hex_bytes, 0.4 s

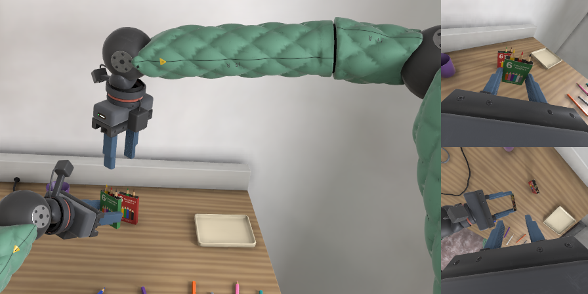R -133 474 838, -5 100 6, 54 -2 84, 45. L -158 605 841, 51 41 76, 83 0 -56, 48. Camera 697, 6 46 89, 99 -13 0

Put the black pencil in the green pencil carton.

80680239B76F9D27FB97E80188986358C64996A974
